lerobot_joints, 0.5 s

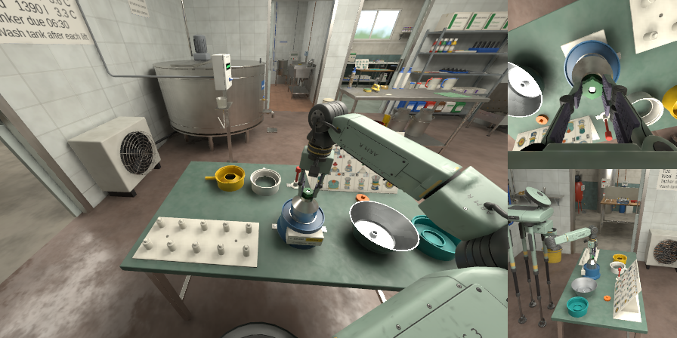R joints 73 107 -75 103 -70 100 -127, 669 -149 203, 0 0 -100, 33 94 0, 33. Torso joints 607. Base. Camera 243 5 587, 81 5 -58, 6 -100 0
{"j1.pos": 73.3, "j2.pos": 107.0, "j3.pos": -75.0, "j4.pos": 102.9, "j5.pos": -69.7, "j6.pos": 100.0, "j7.pos": -127.2, "grip.pos": 27, "t1.pos": 606.9, "forward.pos": 0.0, "left.pos": 0.0, "turn_left.pos": 0.0}

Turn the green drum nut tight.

{"j1.pos": 74.8, "j2.pos": 112.8, "j3.pos": -79.2, "j4.pos": 102.9, "j5.pos": -65.4, "j6.pos": 94.6, "j7.pos": -65.9, "grip.pos": 20, "t1.pos": 606.8, "forward.pos": 0.0, "left.pos": 0.1, "turn_left.pos": 0.0}
